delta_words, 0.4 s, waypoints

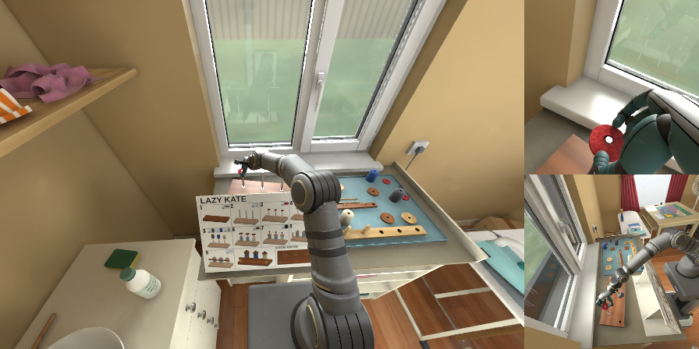R -100 579 623, -45 89 0, -1 -1 100, 21, tips 14 16 91, 14 62 92, 5 37 56. Base. Camera 716, 0 69 72, 100 0 0

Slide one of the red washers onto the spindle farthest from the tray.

R down 74 close 15t500503499i500496499m500500500
